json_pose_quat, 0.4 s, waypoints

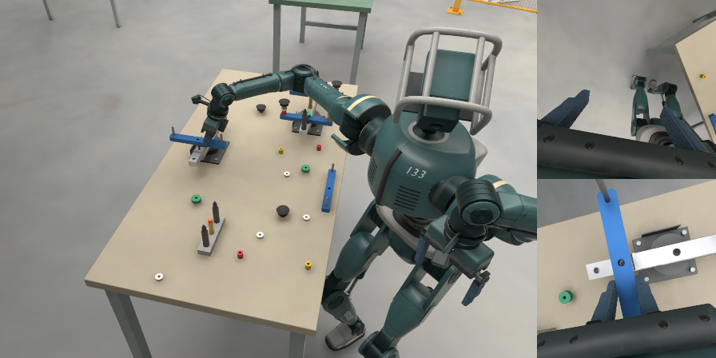R 379 -612 130, 24 -25 -94, -72 -70 0, 28. L 289 300 344, 0 0 -100, 0 -100 0, 110. Base. Camera 858 547 1065, -40 -63 -67, -85 53 1
{"right": {"position": [0.379, -0.612, 0.130], "rotation": [0.070, 0.907, -0.384, 0.161], "gripper": 0.028}, "left": {"position": [0.289, 0.300, 0.344], "rotation": [0.000, -1.000, 0.000, 0.000], "gripper": 0.110}, "base": [0.000, 0.000, 0.000]}

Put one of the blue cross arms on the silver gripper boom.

{"right": {"position": [0.379, -0.612, 0.110], "rotation": [0.070, 0.903, -0.391, 0.162], "gripper": 0.000}}
